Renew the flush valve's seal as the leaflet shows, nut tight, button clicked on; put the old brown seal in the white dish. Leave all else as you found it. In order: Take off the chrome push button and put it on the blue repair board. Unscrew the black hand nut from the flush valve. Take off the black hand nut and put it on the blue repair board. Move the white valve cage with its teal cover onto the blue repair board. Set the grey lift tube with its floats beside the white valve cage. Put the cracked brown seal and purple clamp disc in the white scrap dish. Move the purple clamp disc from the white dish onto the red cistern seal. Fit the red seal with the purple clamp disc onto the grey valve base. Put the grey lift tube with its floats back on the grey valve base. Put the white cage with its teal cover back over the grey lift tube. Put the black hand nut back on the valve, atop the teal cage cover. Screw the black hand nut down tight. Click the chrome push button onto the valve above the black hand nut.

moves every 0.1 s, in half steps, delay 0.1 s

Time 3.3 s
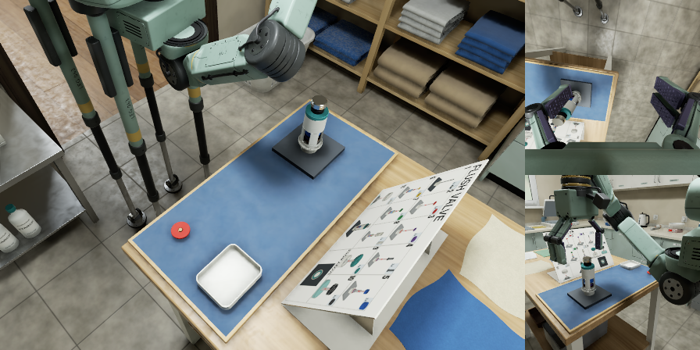C552 R526618491500600500552500586120e510601413

hold
B497502495
B491507482
B482514464
B475521449
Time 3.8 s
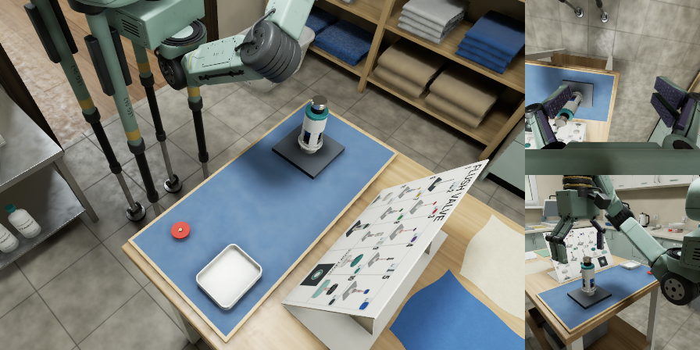C552 R524618488500600500558500582120e504601412

B470525440
B469526437
B470525438
B476521449
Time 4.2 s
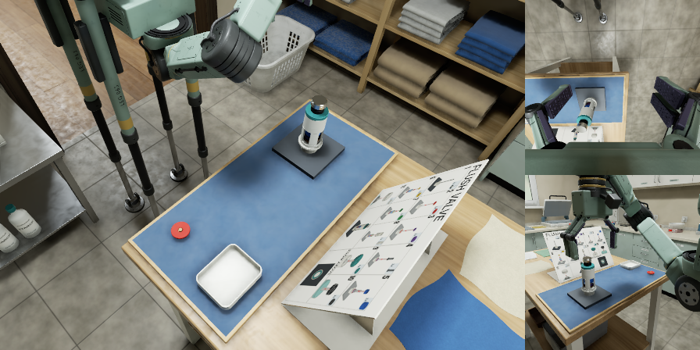C552 R517618483500600500570500572120e484601411

B482515463
B491508480
hold
hold
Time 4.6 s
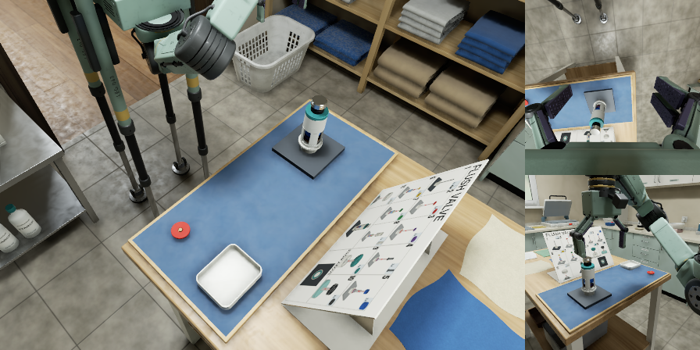C552 R514618482500600500575500566120e476601412

hold
hold
hold
hold
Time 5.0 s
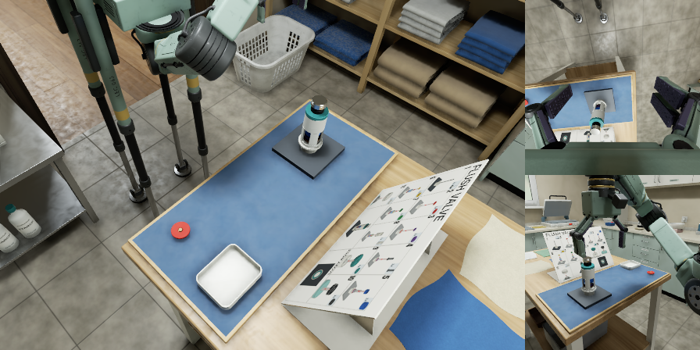C552 R514618481500600500575500566120e476601412

R511496476500516500460
R524492452500536500460e466490487
R535496423500554500460
R544504407500566500460
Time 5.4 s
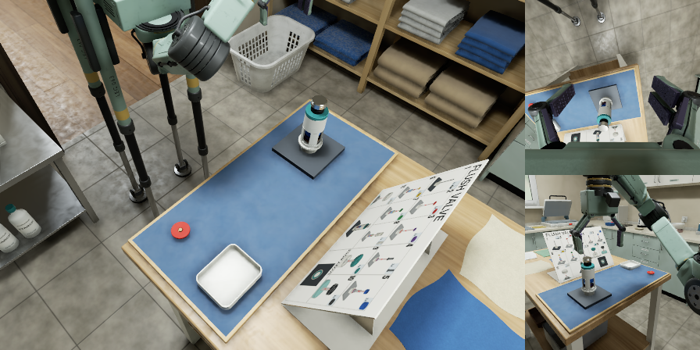C552 R519617472500600500588500548107e470599410

R548512399500570500460
R549514395500572500460
R546516397498570500465
R546518399498570498500
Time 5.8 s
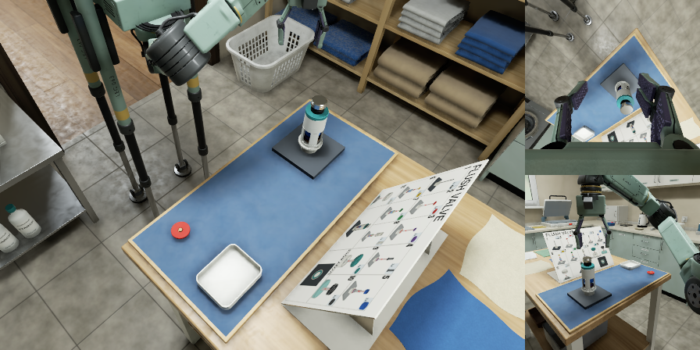C552 R529620451499600501600501498070e462600406

R547524401498570498500
R547530403498568500500
R538538420498562500500
R527542444498550498500
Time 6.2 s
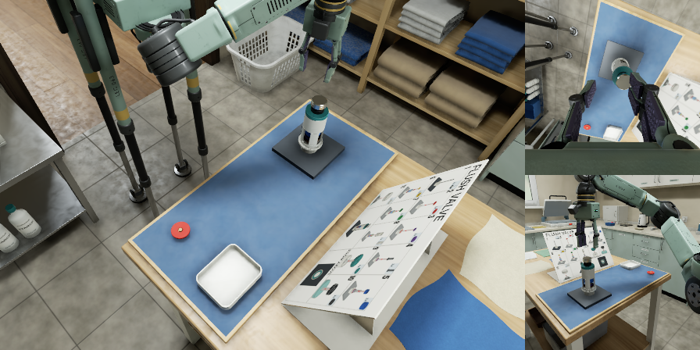C552 R538626432499600501588501452054e460600405

R516530470498530498500
R506512489
hold
hold
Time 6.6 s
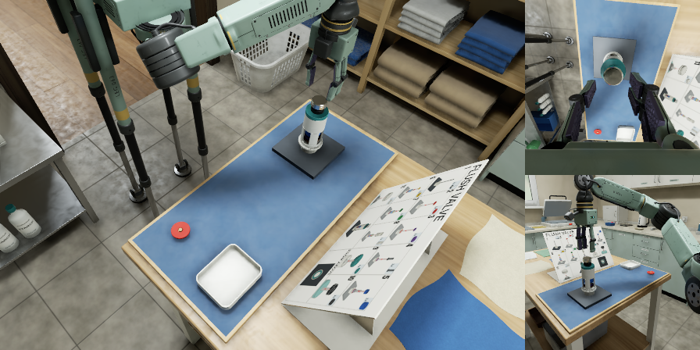C552 R540630428500600500581500441054e459601404

hold
hold
hold
R500518502
R502536502
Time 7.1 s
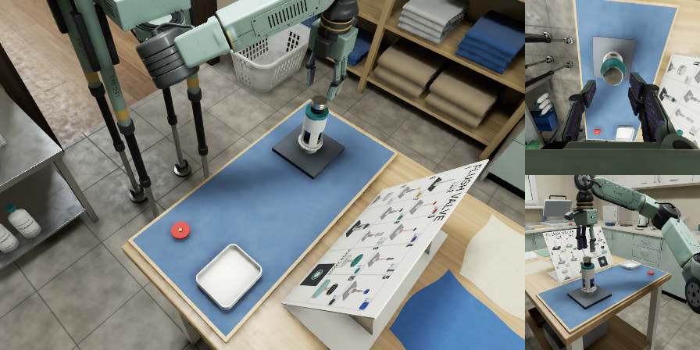C552 R540631428500600500581500441054e459602403

R502544500
R502540500
R502532500
R502522500
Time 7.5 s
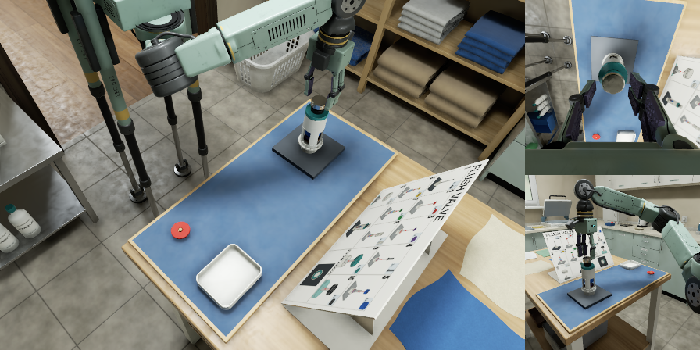C552 R540639428500600500581500441054e458605401

R500510500
hold
R500500500
hold
R500500500500500500460
R500500500500500500460
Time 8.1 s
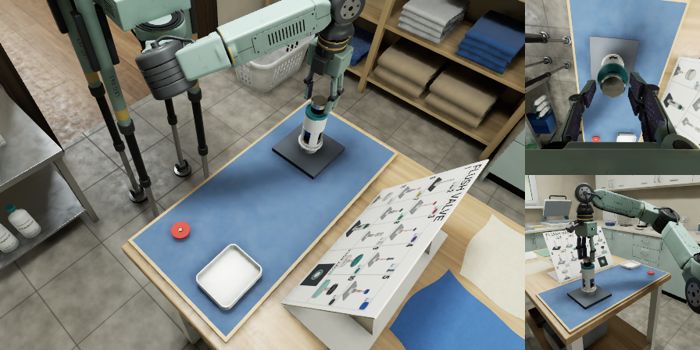C552 R541641428500600500581500441054e458606401

R500500500500500500460
R500500500500500500460
R500500500500500500460
R500500500500500500490
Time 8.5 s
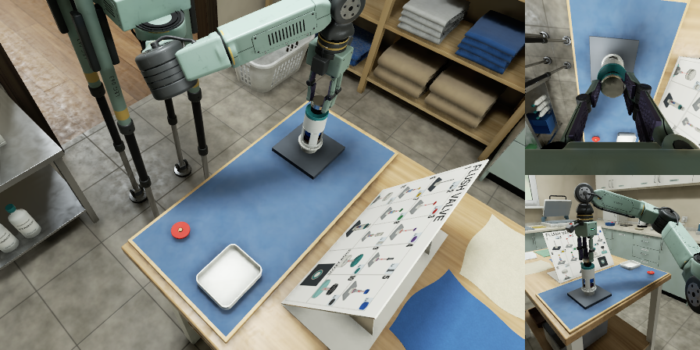C552 R541641428500600500581500441038e458606401

R500500500500500500490
R500500500500500500490
R500498500
R500494500
R500488500
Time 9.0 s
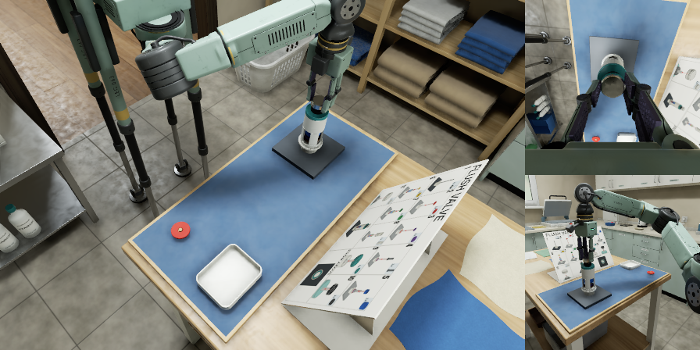C552 R541641428500600500581500441038e458606401

R500482500
R500484500
R500488500
R500488500
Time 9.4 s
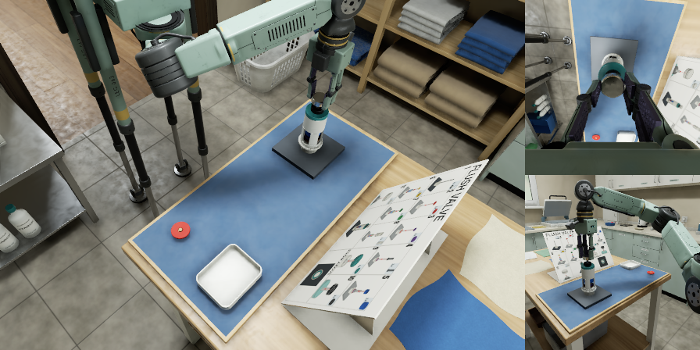C552 R540638428500600500581500441038e459604402

hold
hold
hold
R491486496500512500500
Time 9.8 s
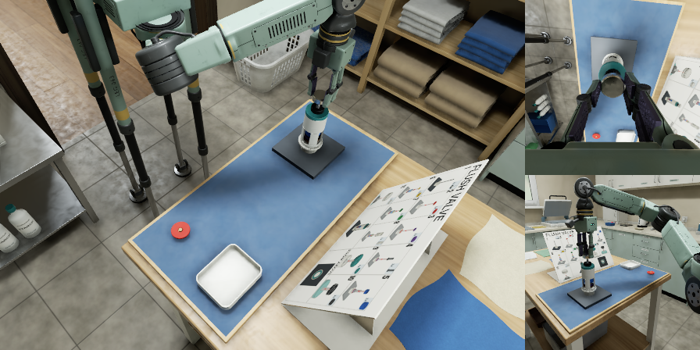C552 R541637428500600500581500441038e459604402

R479476494500524500500
R456498485500538500500e460506486
R435532477500548500500e436524473
R426560474502556500500
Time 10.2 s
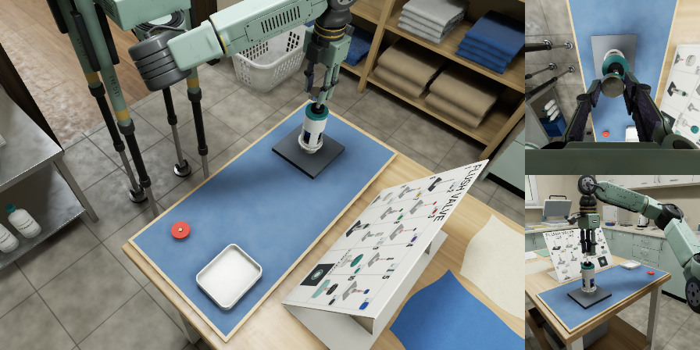C552 R534636426500600499567499426038e450605399

R425570475502560502500
R425580475502564502500
R429582476500562500500e416536482
R430586474500562500500e423552479
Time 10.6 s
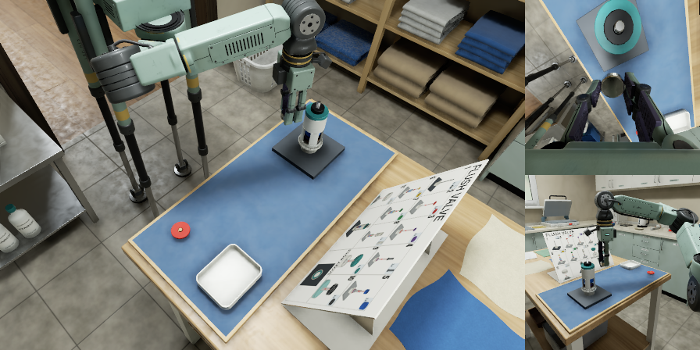C552 R518651420500600500529500404038e431610396

R435586477502562500500e427542490
R443588481502562500500e429528501
R448592484500560500500
R461584489500552500500
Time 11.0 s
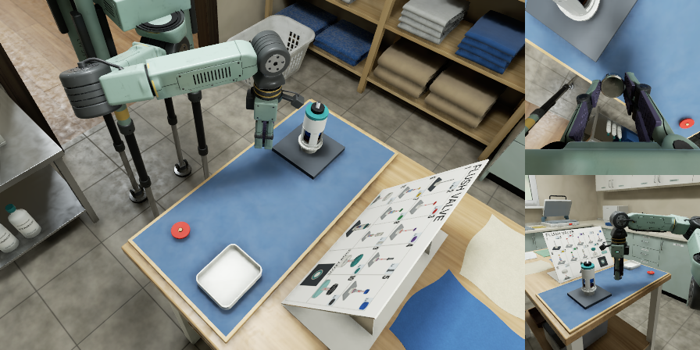C552 R505670416500600500484500401038e416617394

R477572492500544500500
R491546496500526502500
R496524499
R500514500
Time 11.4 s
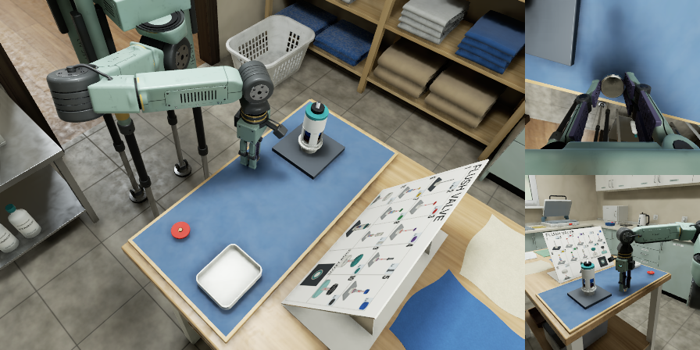C552 R501683414500600500459500409038e413619394

R500512500
hold
hold
R500500500
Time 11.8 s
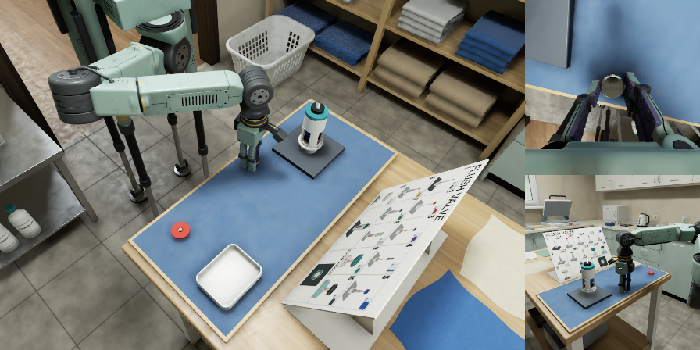C552 R501685414500600500459500409038e413620394

hold
R500500500500500500515
hold
hold
hold
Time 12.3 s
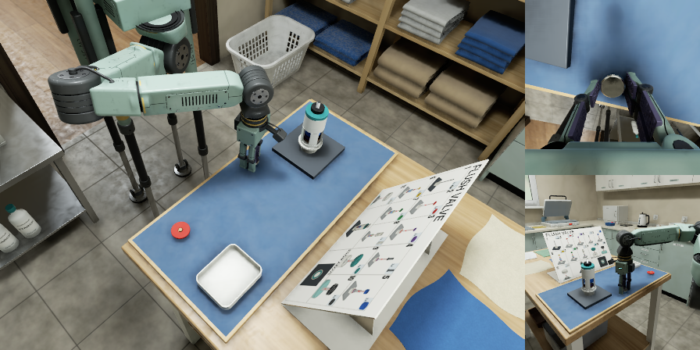C552 R501685414500600500459500409050e413620394

hold
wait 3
R500498500
R500484500
R502464500500506500500e498494502
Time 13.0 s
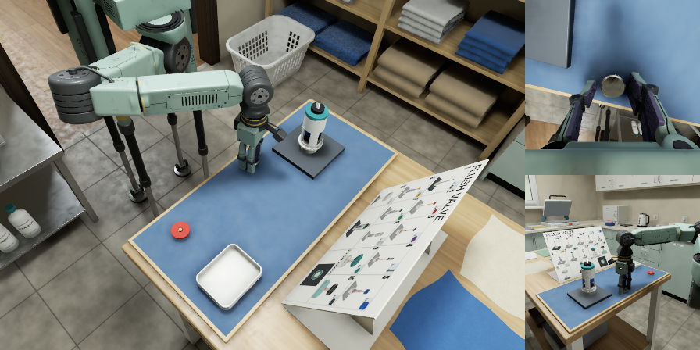C552 R501684414500600500459500409053e413619394

R510432502500538500500e510492500
R519406506500572500500e521470506
R537398511500588500500e542460506
R553396518500594500500e565466500
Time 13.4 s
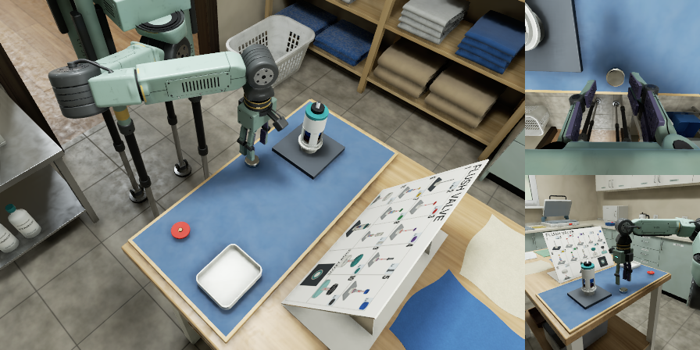C552 R505666415500600500425500434053e417614395

R567406523500594500500e581466501
R577414525500594500500e590464507
R584420528500594500500e600470509
R590426530500594500500e608478512
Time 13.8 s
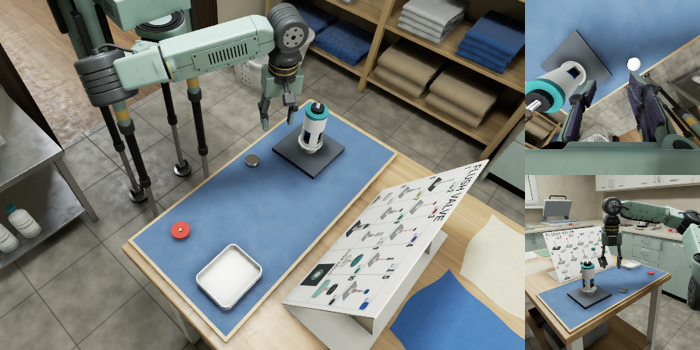C552 R520647421500600500400500496053e436607397

R590436530500592500500e604474522
R590442530500590500500e600474529
R573468524498572500500e572478526
R552494518498552500500
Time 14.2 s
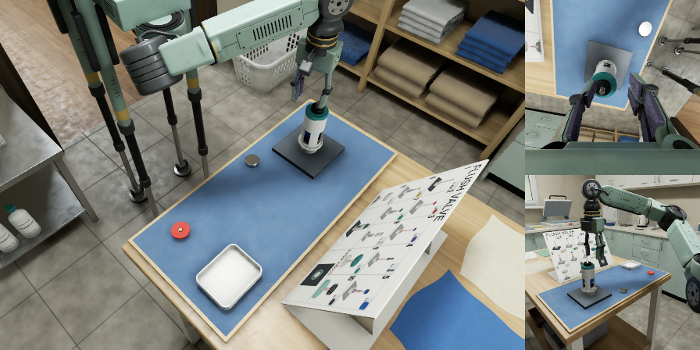C552 R539636427499600500419499558053e455602402

R525508507500528498500
R508504502500510498500
hold
hold
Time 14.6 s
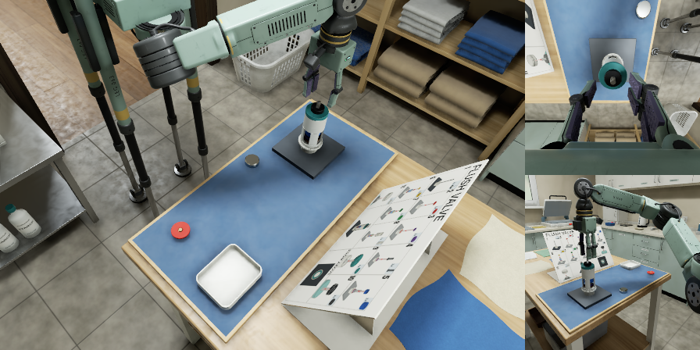C552 R541637428500600500424500565053e458601403

hold
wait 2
R500524502500498500491
R500548502
R500544500
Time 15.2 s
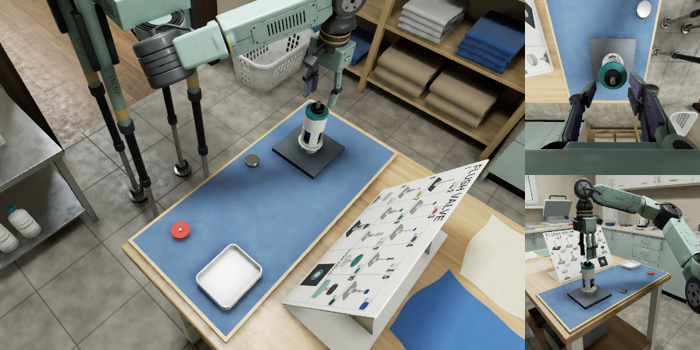C552 R541640428500600500423500564052e457603402

R500524498
R500510500
hold
hold
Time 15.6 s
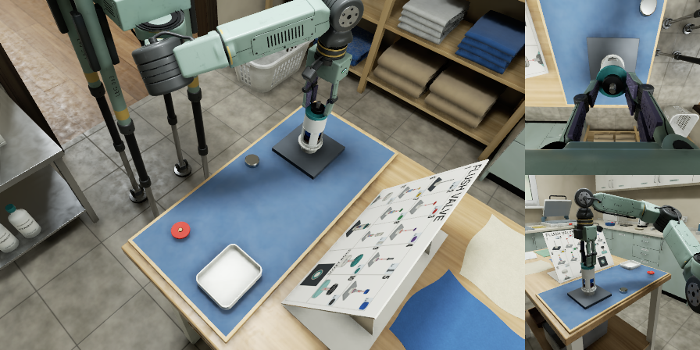C552 R541645428500600500423500564044e457604401

hold
R500500500500500500460
R500500500500500500460
R500500500500500500460
R500500500500492500463
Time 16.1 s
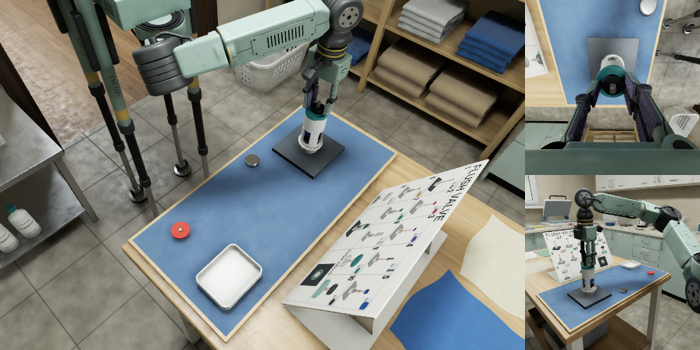C552 R541645428500600500423500564033e457604401

R500500500500454500500
R500500500500412500500
R500500500500392500500e518544483
R500500500500386500500
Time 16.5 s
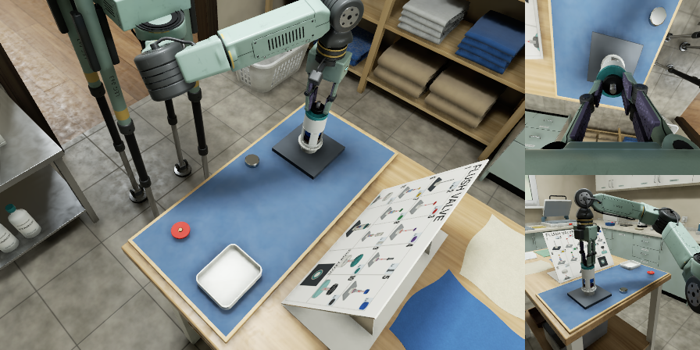C552 R541645428500600500404500527031e459610399

R500500500500386500500
R500500500500386500500e510524492
R500500500500386500500e505510497
R500500500500386500500e500498500
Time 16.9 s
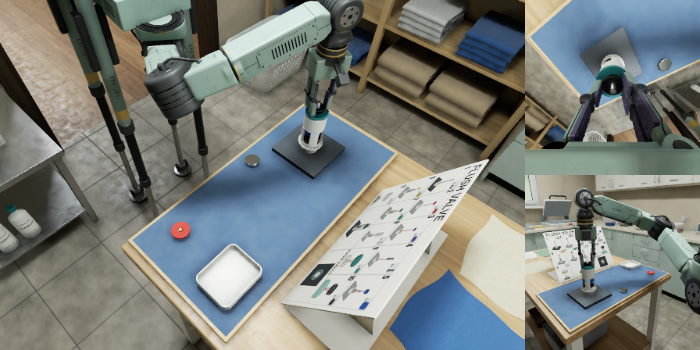C552 R541645428500600500415500448031e462615397

R500500498500386500500e500500500
R500500498500386500500e500496502
R500500498500388500500e502502500
R500500498500388500500e504506499
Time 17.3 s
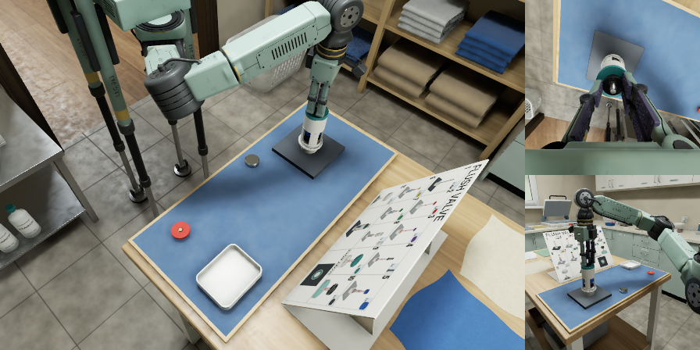C552 R541645428500600500480500402031e462615397

R502500498500384500500e502502500
R502500498500384500500e502502500
R502500498500388500500e500498500
R502500498500386500500e502500500
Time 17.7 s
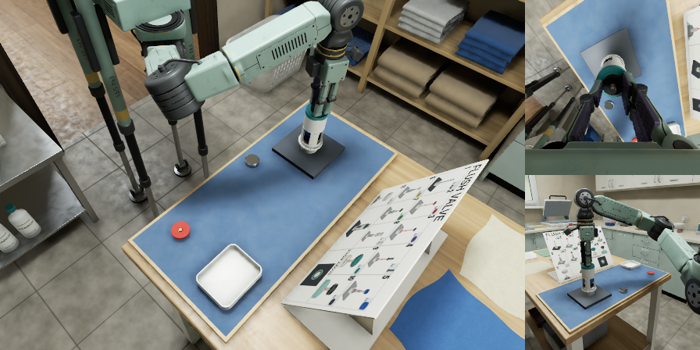C552 R540645428500600500559500419031e462615397

R502500498500386500500e500496502
R502500498500384500500e502502500
R502500500500386500500e500498500
R502500500500386500500e502500500
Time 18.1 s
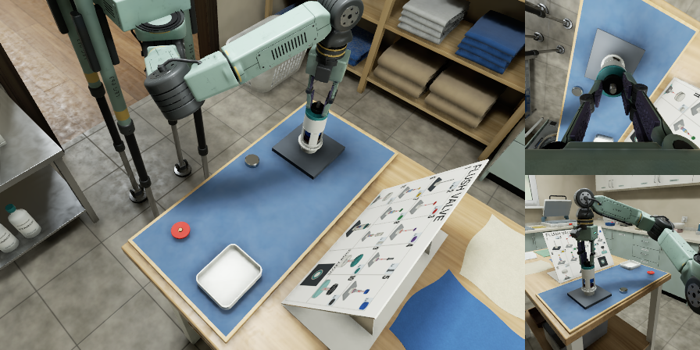C552 R540645428500600500599500488031e462615397

R502500500500386500500e500494502
R502500500500386500500e502500500
R502500500500386500500e500496502
R502500500500384500500e502500500
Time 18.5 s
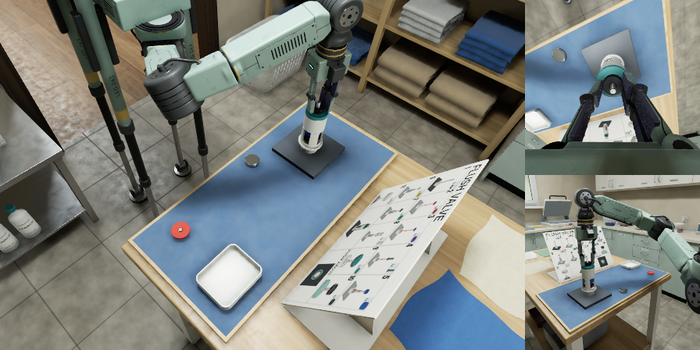C552 R541645428500600500576500565031e461615397

R502500500500386500500e500496502
R502500502500392500500
R502500502500432500500
hold
